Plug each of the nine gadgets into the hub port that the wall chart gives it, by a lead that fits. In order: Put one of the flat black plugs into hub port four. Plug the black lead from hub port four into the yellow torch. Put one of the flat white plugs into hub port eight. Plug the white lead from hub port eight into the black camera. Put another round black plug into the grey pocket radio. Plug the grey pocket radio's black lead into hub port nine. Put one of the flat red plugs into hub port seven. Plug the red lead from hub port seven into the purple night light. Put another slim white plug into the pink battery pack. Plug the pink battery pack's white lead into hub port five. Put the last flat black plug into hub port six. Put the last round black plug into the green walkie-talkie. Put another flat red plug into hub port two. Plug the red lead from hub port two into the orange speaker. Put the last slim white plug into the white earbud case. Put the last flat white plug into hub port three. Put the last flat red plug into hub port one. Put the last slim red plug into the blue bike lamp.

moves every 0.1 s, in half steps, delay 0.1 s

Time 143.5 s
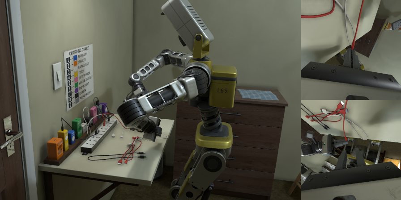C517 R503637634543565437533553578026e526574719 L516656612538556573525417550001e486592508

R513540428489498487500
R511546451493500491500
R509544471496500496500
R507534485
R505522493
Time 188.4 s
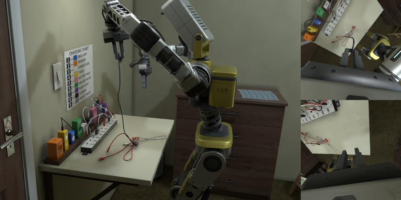C517 R493618695503593464519535592025e562564732 L469556591512597519597484519015e496526520

L564470600515526515500e506472544
L559472591515524513500e510472543
L538482557511514509500
L512494521
hold
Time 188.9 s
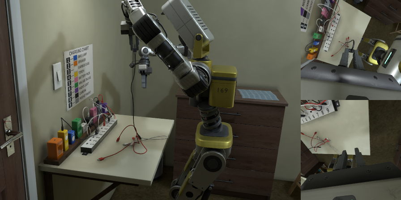C517 R493618696503593464519535592025e562564732 L483550612506596528600494499015e497520530

hold
hold
hold
L500500498
hold
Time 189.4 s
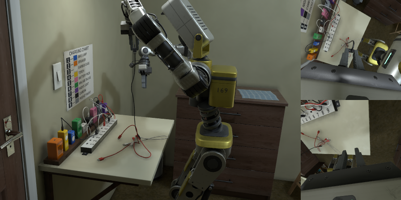C517 R493618695503593464519535592025e562564732 L483550612506596528600494499015e497520530

hold
hold
L520498536505510506500
L537502569511518509500
L527534570509516509500e491500531
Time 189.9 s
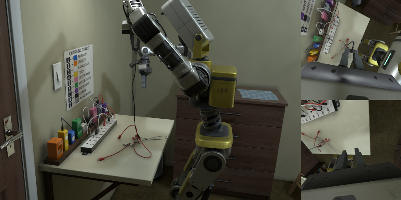C517 R493618695503593464519534592025e562564732 L485550616505595530600496495015e497520532

L498574546507508505500e481514514
L474608527504504502500e468528505
L465626517502500500500e462538502
L459630516502492502500e464540503
L455626514504482504500e473534507
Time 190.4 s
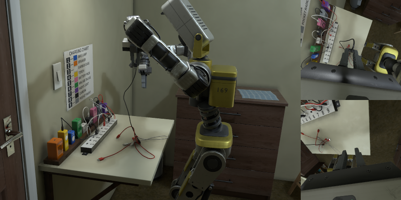C517 R493618695503593464519535592025e562564732 L482574627503594533599500490015e491524537

L451620513507466505500e483520508
L445616513511452509500e492506517
L441612514513442511500e499494534
L441610512513438511500e506486558
L445600511513440509500e509484577
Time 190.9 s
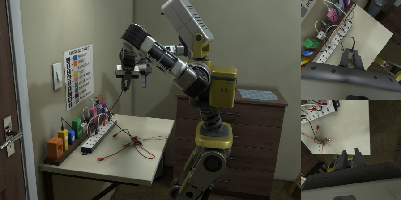C517 R493618695503593464519535592025e562564732 L468606631483591539596506528015e487529542

L449592511511446509500e509492590
L449590509511448509500e487526576
L447592511511446509500e454576549
L443592511513442511500e438614524
L439586514515438513500e446626523
